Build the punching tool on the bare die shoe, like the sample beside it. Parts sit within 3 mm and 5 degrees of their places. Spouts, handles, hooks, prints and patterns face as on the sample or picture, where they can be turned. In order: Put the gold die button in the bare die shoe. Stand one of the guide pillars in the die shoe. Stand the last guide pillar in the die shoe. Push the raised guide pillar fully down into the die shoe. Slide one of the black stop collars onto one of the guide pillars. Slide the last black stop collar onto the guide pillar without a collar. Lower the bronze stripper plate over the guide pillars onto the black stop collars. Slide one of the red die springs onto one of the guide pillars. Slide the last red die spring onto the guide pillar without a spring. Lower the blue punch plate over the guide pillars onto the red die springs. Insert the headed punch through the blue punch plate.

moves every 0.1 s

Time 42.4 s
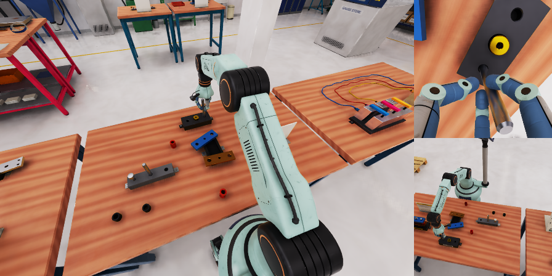C551 R495639414498600501466499594010t500486646i513505648m490504648e522555333 E480552

R502499500t500492500i506508498m490508498
R501499500i506509497m488509498
Rt500495500i506508498
R500499500i503505499m496502501
R500491500t500501500i500500501m501499501
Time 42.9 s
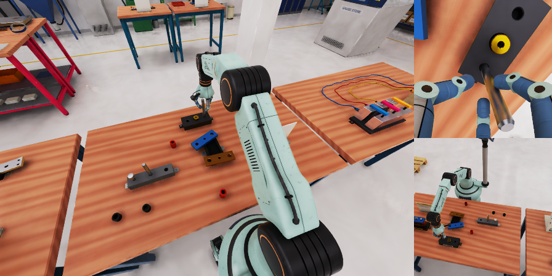C551 R496638414498600501466499594030t500479646i520513646m480513646e522554333 E480552

R500480500i498498501
R499467497501500500500i498497501m502498500
R496457494502500501500t500497500i501499500m499500500
R488464481506500502500
R479479466511501504500m498501500
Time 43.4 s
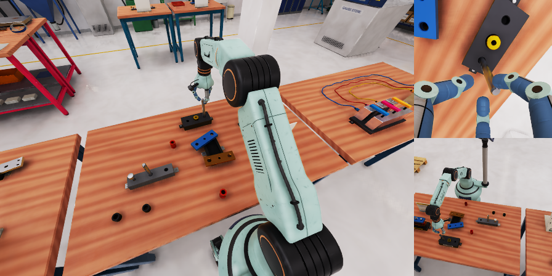C551 R493621410496600506466493594029t500477646i520511646m481511647e523543325 E480552

R474492456514501506500
R473499453515500507500
R473502453513500507500
R472503454510500507500
R472503455507499507500
